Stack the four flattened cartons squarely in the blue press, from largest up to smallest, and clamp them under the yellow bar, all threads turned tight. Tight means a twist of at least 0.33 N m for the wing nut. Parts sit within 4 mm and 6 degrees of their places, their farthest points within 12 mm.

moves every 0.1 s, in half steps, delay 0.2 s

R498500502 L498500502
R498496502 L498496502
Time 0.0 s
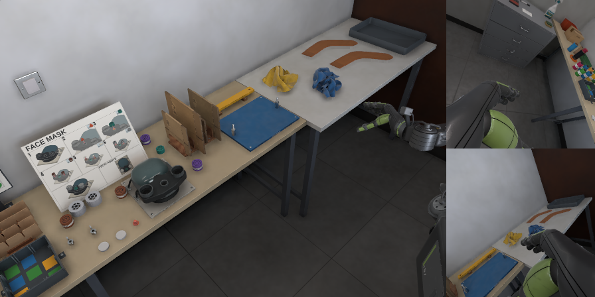C543 R605701493423545545541482589096t515488623i521606624m504606625r487607622l472604602e700705473 L520712288446543572563463569096t515512623i521394624m504394625r487393622l472396602e608727232

R498486502e500486500 L498484502e500486500
R498470502e502470500 L498470502e502468500
R498458502e500458500 L498458502e502458500
R498450502e500454498 L500450502e496458501
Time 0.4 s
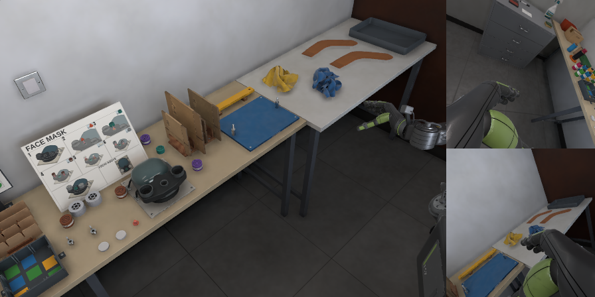C543 R605698493423545545541482589096t515488623i521606624m504606625r487607622l472604602e700704473 L520709288446543572563463569096t515512623i521394624m504394625r487393622l472396602e608727232

R498448500e500454498 L500448502e489460502
R498454500e500458500 L498454502e496460501
R498460502e500460500 L498458500e502458500
R498462502e500462500 L498462502e502460498
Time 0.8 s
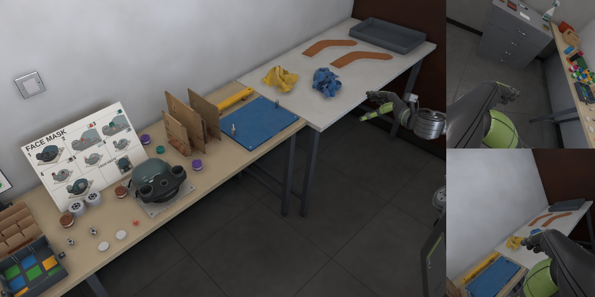C543 R605687493422545545541482589096t515488623i521606624m504606625r487607622l472604602e700694472 L520699288446543572563463569096t515512623i521394624m504394625r487393622l472396602e606718232

R500462502e502462500 L498462502e502460500
R498458502e500458500 L498456502e500458500
R498458502e500458500 L498458502e502456500
R498458502e500458500 L498460502e502456498
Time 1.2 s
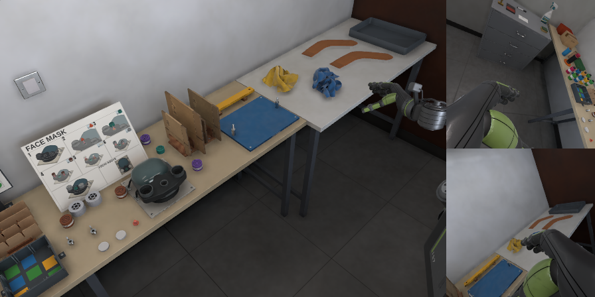C543 R605680493423545545541482589096t515488623i521606624m504606625r487607622l472604602e700686472 L520691288446543572563463569096t515512623i521394624m504394625r487393622l472396602e606709232

R498462502e502460500 L498460502e506454499
R498472502e502464502 L498470502e515456497
R498484502 L500484502e511474498
hold
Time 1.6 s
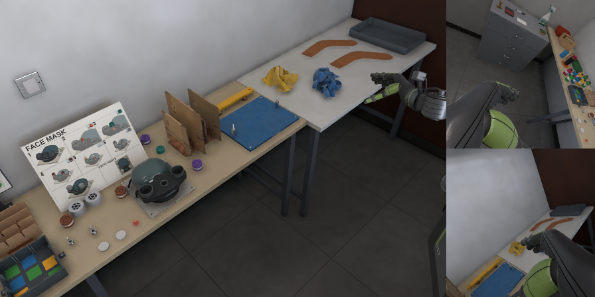C543 R605670493423545545541482589096t515488623i521606624m504606625r487607622l472604602e700676472 L520681288446544572563463569096t515512623i521394624m504394625r487393622l472396602e607699232

hold
hold
hold
hold
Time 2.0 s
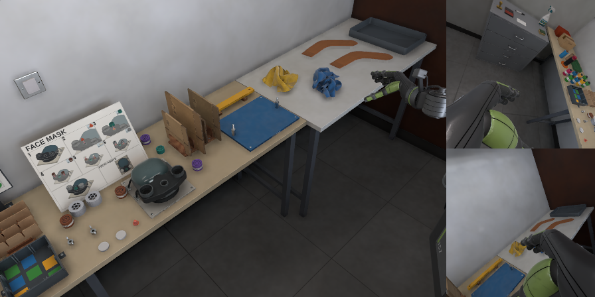C543 R605669493422545545541482589096t515488623i521606624m504606625r487607622l472604602e700674473 L520680288446543572563463569096t515512623i521394624m504394625r487393622l472396602e608696232

B502499499
B506496496
B512492492
B519488489
B526485485
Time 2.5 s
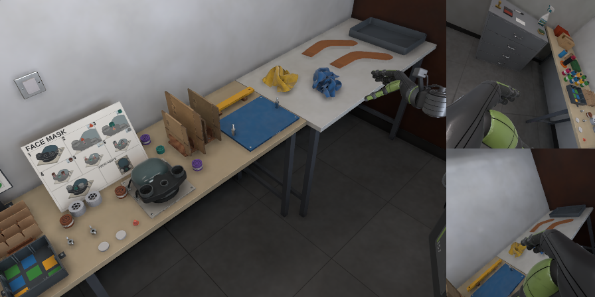C543 R606669494423544546542482589096t515488623i521606624m504606625r487607622l472604602e700674473 L519680290447543573563463568096t515512623i521394624m504394625r487393622l472396602e607696233

L494500507 B531481481
B536477478
B540474476
B545471473
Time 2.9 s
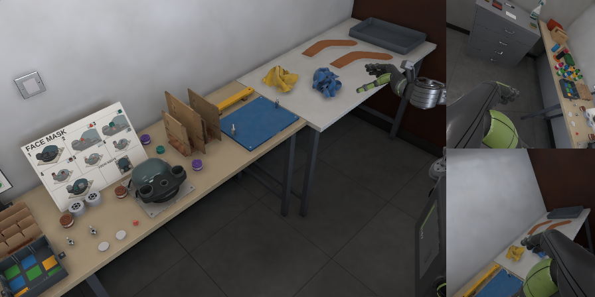C543 R603669508425545549546482587096t515488623i521606624m504606625r487607622l472604602e697674481 L506681308451543575566463565096t515512623i521394624m504394625r487393622l472396602e593696244

B549468470
B552466467
B554465466
B557463465
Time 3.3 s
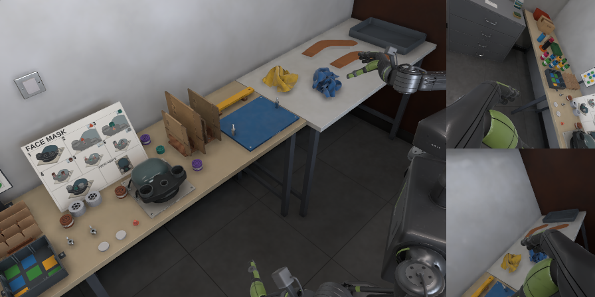C543 R601669530430544555553482582096t515488623i521606624m504606625r487607622l472604602e693674494 L487680339457543579572463559096t515512623i521394624m504394625r487393622l472396602e570696267

B559462464
B559461463
B560461463
B559461463
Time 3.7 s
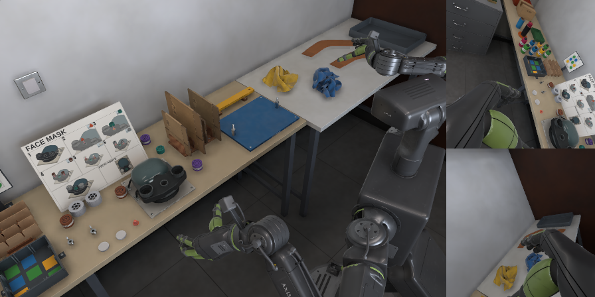C543 R601669554435544562561482577096t515488623i521606624m504606625r487607622l472604602e689674512 L470680375465543583577463552096t515512623i521394624m504394625r487393622l472396602e542696299

B558461464
B557462465
B555464466
B552467468
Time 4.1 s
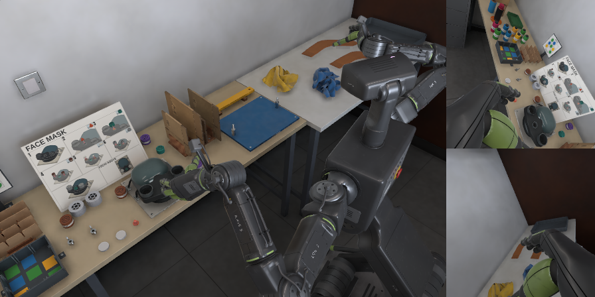C543 R605669586444545569570482569096t515488623i521606624m504606625r487607622l472604602e687674531 L452680425476543587583463542096t515512623i521394624m504394625r487393622l472396602e518696336

B549469470
B545471472
B540474475
B535478479
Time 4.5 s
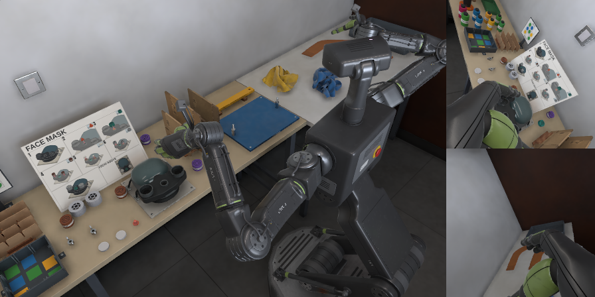C543 R610669611450545575576482562096t515488623i521606624m504606625r487607622l472604602e687674548 L443680465484544589587463534096t515512623i521394624m504394625r487393622l472396602e499696371

B530481482
B524485485
B518489488
B513492492
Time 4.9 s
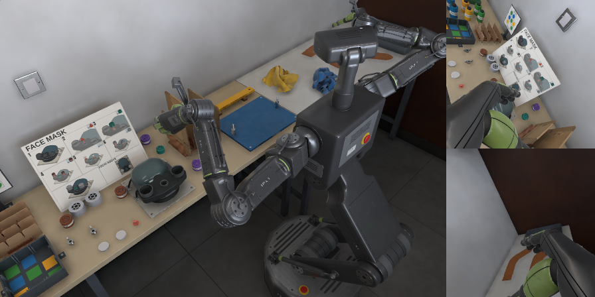C543 R616669627455545577580482557096t515488623i521606624m504606625r487607622l472604602e688674559 L439680491490544589589463528096t515512623i521394624m504394625r487393622l472396602e489696396

B506496496
hold
hold
hold
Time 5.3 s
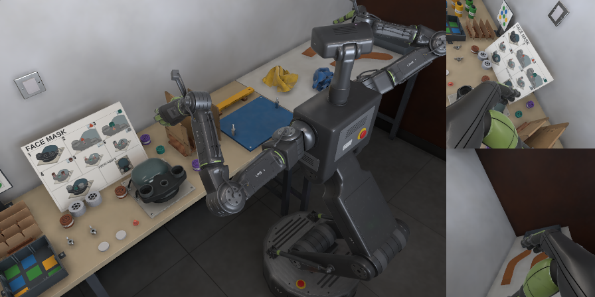C543 R618669631457545578581482555096t515488623i521606624m504606625r487607622l472604602e689674563 L438680500491544590589463527096t515512623i521394624m504394625r487393622l472396602e485696405

hold
hold
hold
hold
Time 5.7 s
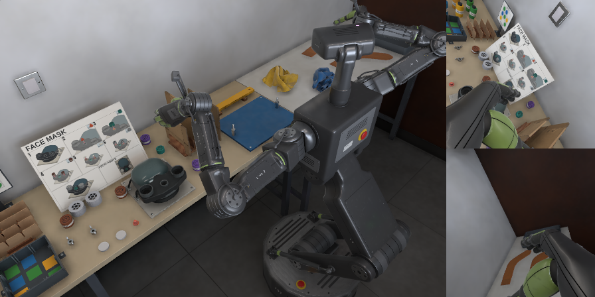C543 R618669630457544578581482555096t515488623i521606624m504606625r487607622l472604602e689674563 L439680498491543590589463526096t515512623i521394624m504394625r487393622l472396602e485696405

hold
R497506505496500501500t500505501i500495501m500495500r500495500l500497502 L499500504500504502500t500496501i500505501m500505500r500505500l500503502
R493516511491498504500t500510501i500490501m500489500r500489500l500492504 L498504508499508506500t500490501i500510501m500511500r500511500l500508504
R488530516486498509500t500513503i500493502m500495500r500492500l500494503 L496506516497512512500t500487503i500507502m500505500r500507500l500505503
R485542521479498512500t500505500i500496500m500497500r500497500l500498501 L498508520494518517500t500495500i500504500m500503500r500503500
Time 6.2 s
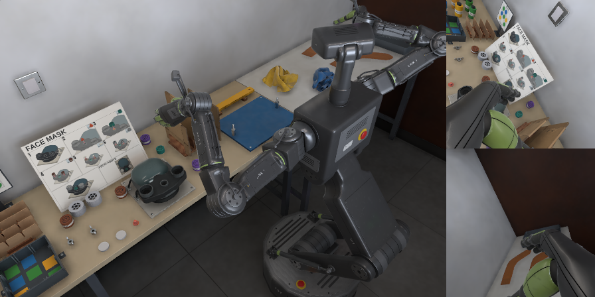C543 R618669630457545578581483555096t515489623i521604625m504605625r487605622l472604603e688674564 L439680499492544590590464525096t515511623i521396625m504395625r487395622l472396603e485696405

R481552529472496514500t500503500i500497500m500495500r500495500l501496502 L497510524493524521500t500497500i500503500m500505500r500505500l500501501
R478560532470496516500t500506499i500493499m500489500l501494503 L496512528493528523500t500494499i500507499m500511500l501508503
R478564534467496517500t500504500i500499500m500498500r500495500l500496502 L495514530492528525500t500495500i500501500m500502500r500505500l501505502
R478564534467494517500t500518500i500492501m500496500r500495500l500496501 L498514528492528525500t500482500i500508501m500504500r500505500l500504501
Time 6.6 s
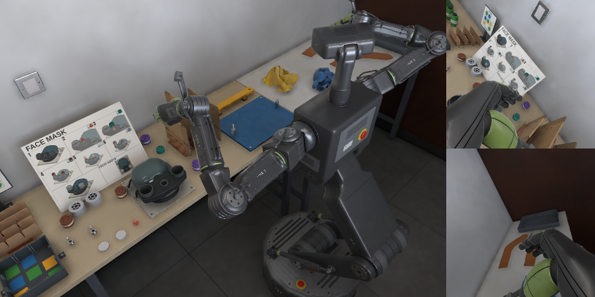C543 R614678634451553569581498559081t515500625i521595626m504597625r488596622l472598606e687677569 L438682503499546589596476514082t515501625i521405626m504403625r488403622l472402606e486696404

R478564532468494515500t500503500i500496500m500495500r500495500l500497501 L498512528492528525500t500497500i500504500m500505500r500505500l499504500
R477564530468496515500t500506499i500492499m500489500r500490500l500492501 L498510528493528523500t500499499i500508499m500511500r500510500l499504500
R470564526468494515500i500493499m500495500r500495500l500493501 L498512528493528523500t500499499i500507499m500505500r500505500l499501499
R463560520469494511500i500491500m500495500r500495500l500494500 L496512526495526523500t500493500i500509500m500505500r500505500l499504499
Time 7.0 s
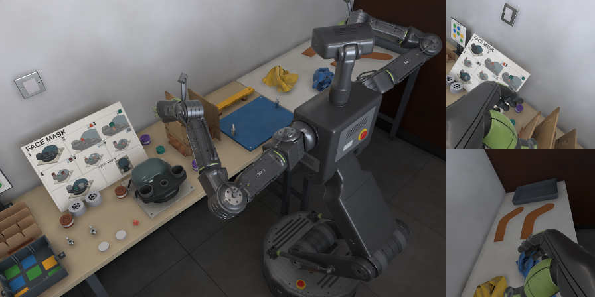C543 R610691640442560555578520559063t515511625i521589626m504591625r488590622l472591608e685683577 L438685508507551585600492496064t515489625i521411626m504409625r488409622l473411609e486696404

R460548512474494506500t500503500i500495500m500495500r500495500l500495500e470542551 L497510522496522520500t500496500i500505500m500505500r500505500l499504498
R464536504481494504500t500503500i500496500m500495500l500496500e472536541 L496506516496516516500t500496500i500504500m500505500
R469528501485494503500t500503500i500497500m500499500r500496500e483498519 L499504514497514512500t500497500i500503500m500501500r500505500l500500499
R469526501485494503500t501512499i500493499m500497499r500494500l500495500e492452498 L499504512495514511500t500488498i500507499m500502499r500507500l500503500
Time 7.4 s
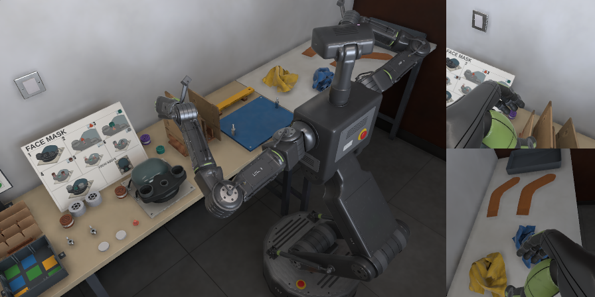C543 R603705644434565538573541555052t515513624i521579626m504582625r488582622l473583609e680691586 L438688513515557581597509476052t515486624i521421626m504418625r488417622l473419611e483697406

R455534498481490502500t500504500i500496500m500495500e481410492 L499506514495518515500t500496500i500504500m500505500r500505500
R435548496473488502500t500503500i500497500r500495500l500496500e460400503 L499510520496522520500t500497500i500503500r500504500l500504500
R423554495469486501500t499502500i500497500m500495500r500495500l500495500 L498512526495526523500t500498501i500503500m500504500r500505500l500505500
R417560496467484501500i500496500m500495500r500495500l500495500 L497514530492528525500i500504500m500505500r500505500
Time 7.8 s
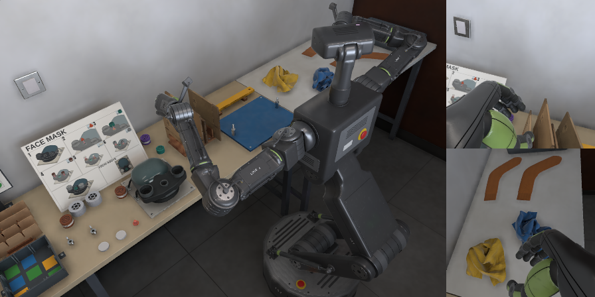C543 R595712644431568526569550552039t516521624i521573625m504578625r488576622l472577609e677683588 L438690516518562577592518465039t515478624i521427625m504422625r488425622l472423609e481698409

R416558491470484497500t500503500i500495500m500495500r500495500l500495500 L497512530492528525500t500497500m500505500l500503500
R415552485471484493500t500504500i500496500m500495500r500495500l500495500 L500510529492528525500t500495499i500502500m500501500
R415546477474484488500i500495500m500495500r500495500l500495500 L500510527492528525500t501489497i500506499m500502499
R412542470477484485500t500503500i500495500m500495500r500496500l500496500 L501512525492528525500t500501500i501500500m500501500
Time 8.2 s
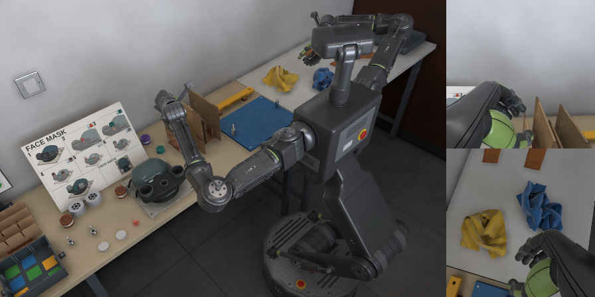C543 R576726641430572499563562546030t515524624i521568625m504570625r488569622l472571609e661667595 L438693522521570568577532444031t515476624i521431625m504429625r488431622l472429609e476700414

R415536468479484483500t500503500m500495500 L501512525492528525500t500498500i500502500m500502500
R427532471481486483500t500503500 L502510527494530525500t499506502i500497501
R446524477486490489500t500503500 L504510528494530525500
R465514484492492492500t500504499i500497499m500499499e452512512 L504510526492528525500i500498500
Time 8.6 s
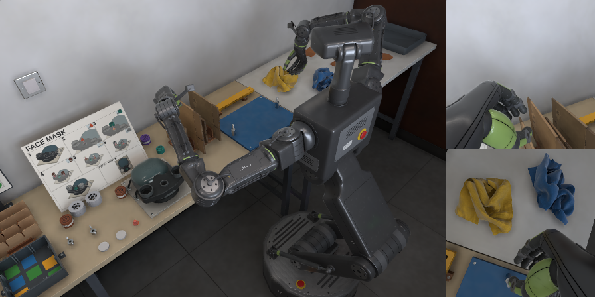C543 R557736635440577478566563541020t515528624i521563625m504564625r488563622l472565609e636661603 L437696528521578559556540428024t516472624i521433625m504431625r488431622l472429609e470702421

R484506490t501511497i500494498m500497499e477512509 L506508526492528525500t500501500
R497500497498498500500t500502500i500499500m500499500 L506508528492528525500
Rt500506499i500498500m500498500 L504510528492528525500
Rt499495501i500503501m500501500 L502510527494528525500
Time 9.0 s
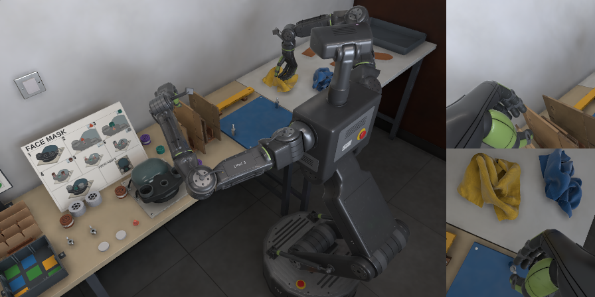C543 R548740631447579469568561541014t515531624i521560625m504562625r488563622l472565609e623663605 L437699533519584552534544417028t515475625i521432625m504432625r488431622l472429609e465704430

Rt499496502i500503501m500502501 L503510525494528525500
L504510526492528525500e486500544
Rt500498501 L504510526492528525500e486492546
L504510528492528525500e487494550
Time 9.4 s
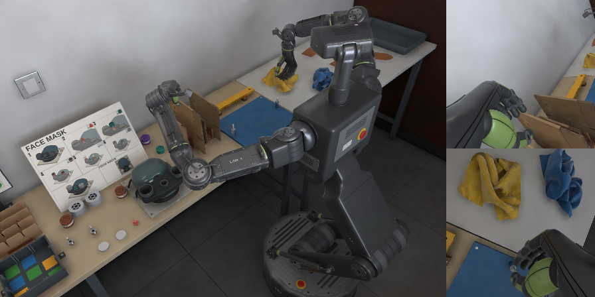C543 R548740631447579468567562541010t515535623i521560625m504561625r488563622l472565609e623663606 L437702539512589544507543410028t515475625i521432625m504432625r488431622l472429609e461706440

L504512528492528525500
L504510526494528525500
L504510526492528525500
L504512526492528525500
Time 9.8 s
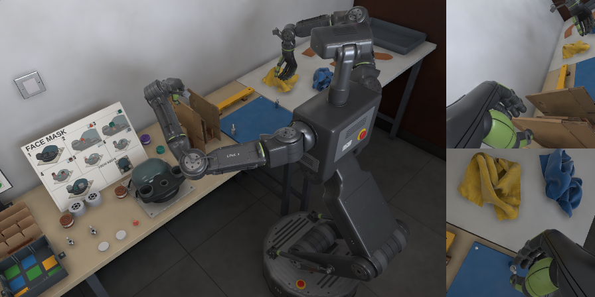C543 R548740631447579468567562541016t515531625i521562626m504562626r488563622l472565609e624664606 L437706545503593536476535409028t515475625i521432625m504432625r488431622l472429609e459705450

L504512526492530525500
L505512524492528525500
L504512526492528525500
L504512526494528525500
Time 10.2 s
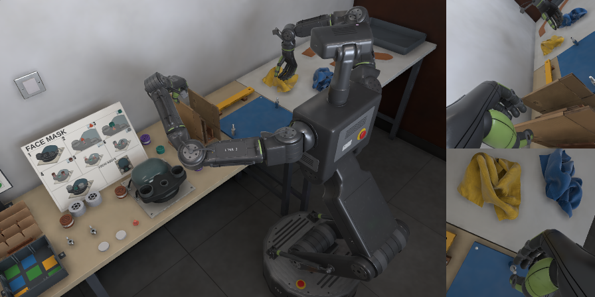C543 R548740631447579468567562541016t515531625i521562626m504562626r488563622l472565609e624664606 L437709551492595531451523416028t515475625i521432625m504432625r488431622l472429609e457704461

L505510524495526523500
L504508519493522521500
L503506513495518515500
L502504509498512510500
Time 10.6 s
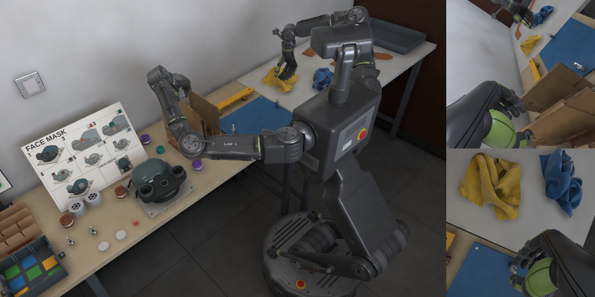C543 R548740631447579468567562541016t515531625i521562626m504562626r488563622l472565609e624663605 L437712557481594529432509427028t515475625i521432625m504432625r488431622l472429609e457702470

L501502504499506506500
hold
hold
hold
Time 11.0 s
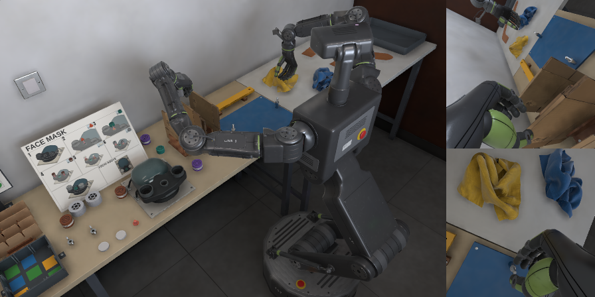C543 R548740631447579468567562541016t515531625i521562626m504562626r488563622l472565609e624663605 L437713559476593528425501434028t515475625i521432625m504432625r488431622l472429609e458701474

hold
R502498498 L505496497
R505496497
L503496497
R502498498
hold
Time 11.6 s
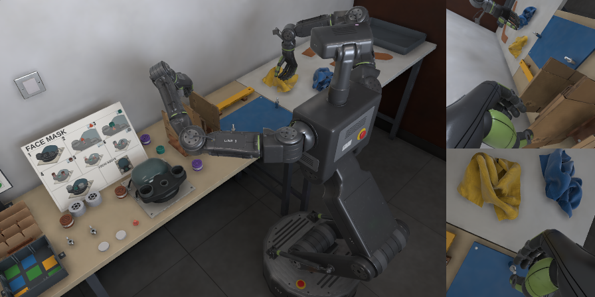C543 R549740631447579468567562541016t515531625i521562626m504562626r488563622l472565609e624663605 L437713559476593528425500434028t515475625i521432625m504432625r488431622l472429609e458701474

Lt500498500i500501500r500501500l500501500
L500504500t500496499r500503500l500503500
L500516502t501490498i500505499m500502500r500505500l500506500
L497532503t500496500i500505500m500504500r500505500
L495544505m500504500
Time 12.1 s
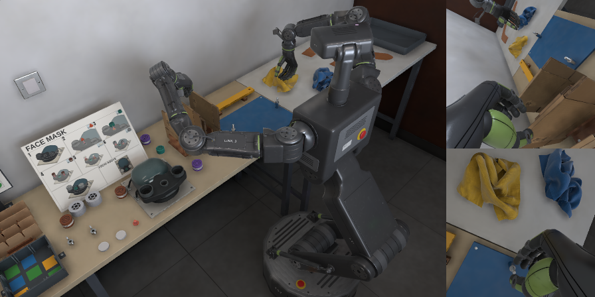C543 R549740631447579468567562541016t515531625i521562626m504562626r488563622l472565609e624663605 L437713559476593528425500434027t515474625i521432625m504432625r488432622l472430609e458701474

L495544505t499503501i500500501m500502500
L495534503t500495499i500502500m500501500r500503500l500503500e501512494
L498522502t500496500i500505500m500504500r500505500l500505500
L500512500i500506500r500505500l500505500
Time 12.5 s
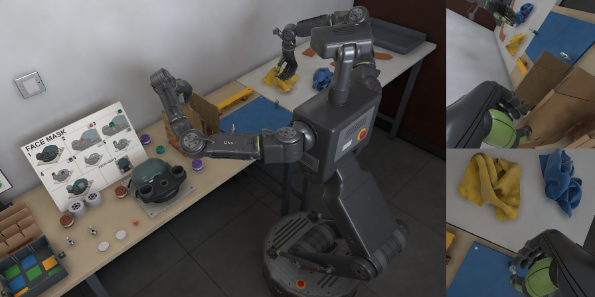C543 R549740631447579468567562541016t515531625i521562626m504562626r488563622l472565609e624663605 L436721560476593528425500434018t515469624i521437625m504436625r488437622l472435609e458705473

L500506500t500498501i500505500m500505500r500505500l501506500
Lt500497500i500506500m500505500r500505500l501506500
L502500500t500496500i500506500m500505500r500505500l500506500
Lt500500499i500502500m500505500r500500499
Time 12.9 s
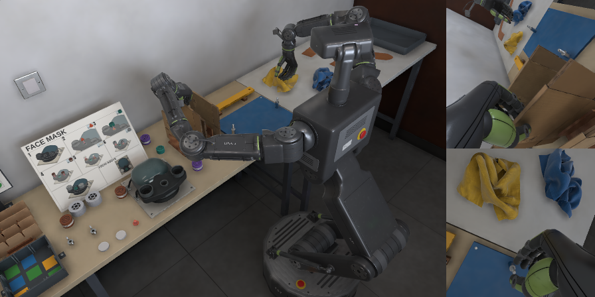C543 R549740631447579468567562541016t515531625i521562626m504562626r488563622l472565609e624663605 L435726561476593528425500434009t515465624i521442626m504440625r488443622l472441609e458706473

Lt500500499i500500499m500505500r500499499
Lm500505500
Lt500491498i500506498m500500499l500503500
Lt501482495i499510497m500501498r500501500
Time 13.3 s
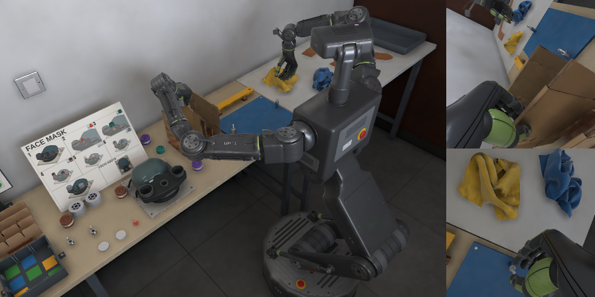C543 R549740631447579468567562541016t515531625i521562626m504562626r488563622l472565609e624663605 L435726561476593528425500434006t515466625i521445626m504445625r488445621l472447609e458706473

Lt502477492i499513496m500503497
L500492498m500506497
L503484497t502480493i499514495r500502499
L505468495
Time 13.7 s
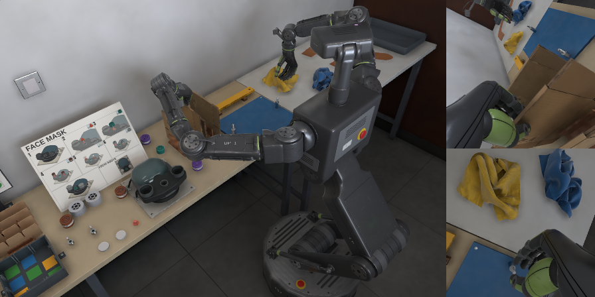C543 R549740631447579468567562541016t515531625i521562626m504562626r488563622l472565609e624663605 L435726561476593528425500434004t515464624i521445626m504445625r487444621l472449609e458706473

L506450493
L510434492500502502500
L517426489
L528426486501506506500
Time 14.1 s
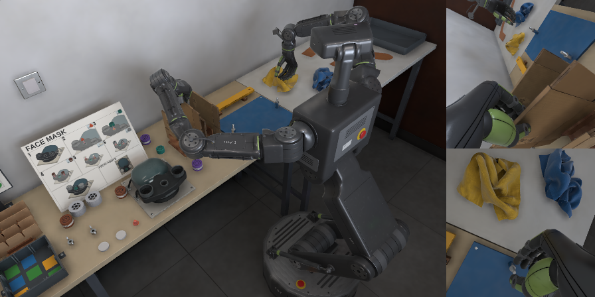C543 R549740631447579468567562541016t515531625i521562626m504562626r488563622l472565609e624663605 L435720560476593528425500434004t515464625i522446626m504445625r487445621l472450609e458704473

L541430483500510510500
L556434480498514516500e503470488
L571438477499520520500e502470484
L580440473499522522500
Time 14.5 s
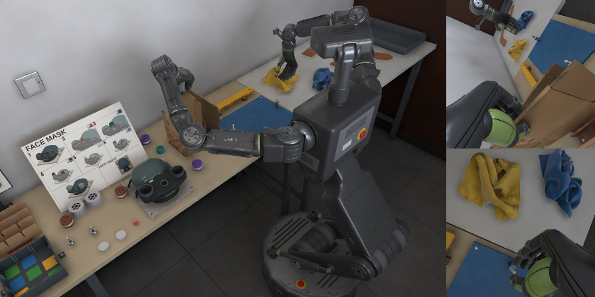C543 R549740631447579468567562541016t515531625i521562626m504562626r488563622l472565609e624663605 L441705558473592529422497438003t515464625i522446626m504445625r487445621l472450609e458697474

L582442471499524522500
L584444472499524522500
L584444472499524522500
L584444472499524524500i498514494m501505498
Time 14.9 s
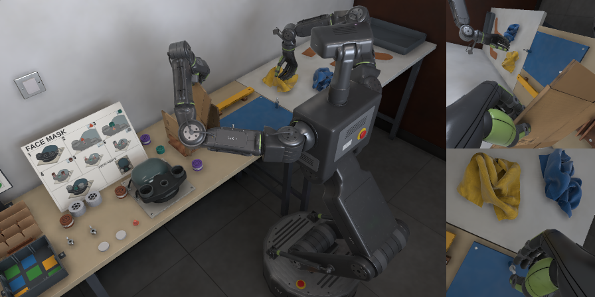C543 R549740631447579468567562541016t515531625i521562626m504562626r488563622l472565609e624663605 L454693553464587533416484449003t515464625i522446626m504445625r487445621l472450609e458691471

L584444474499524524500
L581450475499524522500e513456515
L583458478499526520500e514458518
L581476488500526518500e512470521
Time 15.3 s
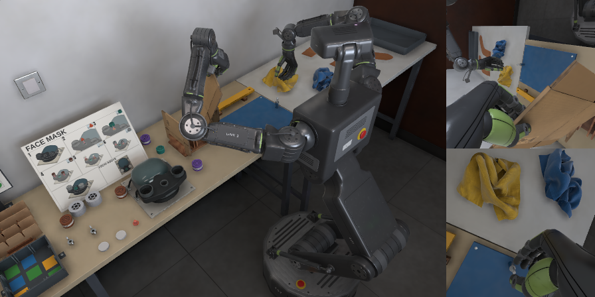C543 R549740631447579468567562541016t515531625i521562626m504562626r488563622l472565609e624663606 L472681548455580540412468465003t515464625i523446626m504445625r487445621l472450609e460684473

L578496499502528519500
L575520513502530517500
L575542523503532513500
L576552527504532511500
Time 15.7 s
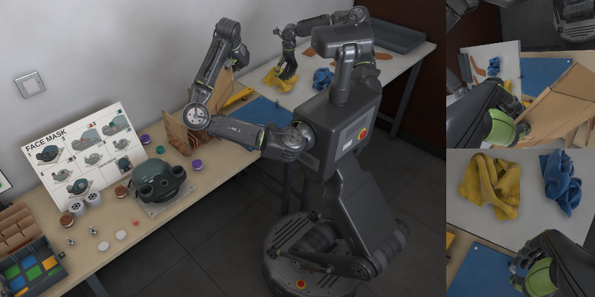C543 R549740631447579468567562541016t515531625i521562626m504562626r488563622l472565609e624663606 L492674545452571551414452484004t515464625i523447626m505445625r487445621l472450609e463676477

L575556529504532511500
L571558530503532513500
L565560531503532513500e511516543
L556566533503530515500t503479492i497514493
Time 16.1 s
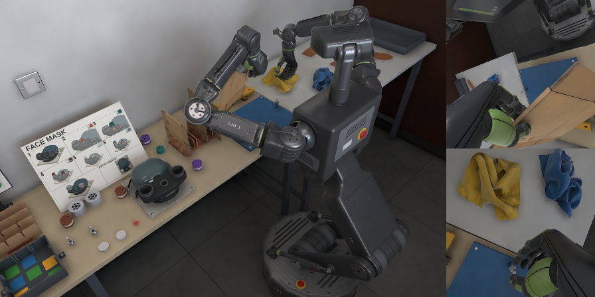C543 R549740631447579468567562540016t515531625i521562626m504562626r488563622l472565609e624663606 L509685552458565563417444503004t515465625i523447626m505445625r487445621l472450609e464679487

L543572534502528519500
L530580538501528521500
L520584539501526523500
L514586540499524524500
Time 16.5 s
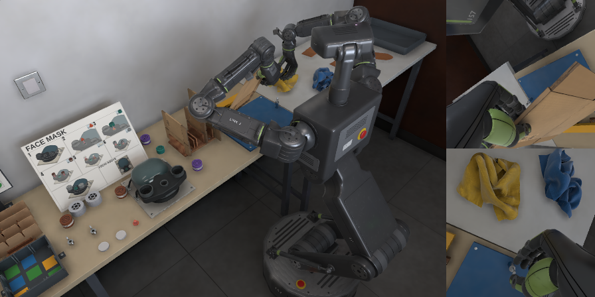C543 R549740631447579468567562541016t515531625i521562626m504562626r488563622l472565609e624663605 L521700560466559573428434520004t515464625i522447625m505445625r487445621l472450609e466684497

L514586540500524527500
L514586540501526525500
L512586540501526525500
L510582537501522525500
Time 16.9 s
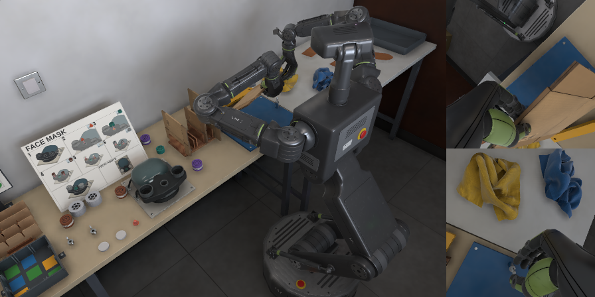C543 R549740631447579468567562540016t515531625i521562626m504562626r488563622l472565609e624663605 L525719570469554579446422532004t515464625i521446625m505446625r487445621l472450609e469692506

L509570533499520520500
L507552524501516515500
L505534513500510510500
L503518507501506506500
